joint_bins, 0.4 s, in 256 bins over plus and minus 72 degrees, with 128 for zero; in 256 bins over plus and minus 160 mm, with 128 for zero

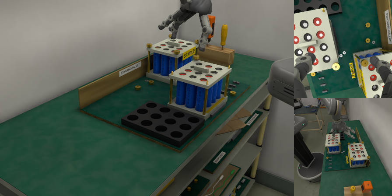R joints -39 43 -52 100 33 78 -69, 616 81 237, 0 27 -96, 98 18 5, 124, tips 0 -75 176, 30 125 157, 0 73 178, -30 124 157. Torso joints 837. Base. Camera -393 843 623, 77 -45 -45, -50 -87 2

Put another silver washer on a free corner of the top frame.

138 131 147 109 102 141 81 209 128 128 128 128 128 128 128 128 128 128 128 128 128 128 128 128
